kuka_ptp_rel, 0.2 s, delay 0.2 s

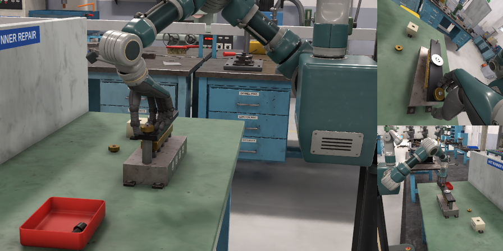R joints 131 -3 -132 84 138 -99 172, 464 7 141, -1 1 -100, -42 -91 -1, 51, tips 10 8 124, 21 73 125, 4 74 125, -12 74 122, -28 76 109. Torso joints 573. Base. Camera 175 1200 450, 15 -96 -24, -99 -16 2

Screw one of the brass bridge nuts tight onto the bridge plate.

GRIP(38.7)
SET_base({forward 0.1, left -0.4, turn_left -0.06})
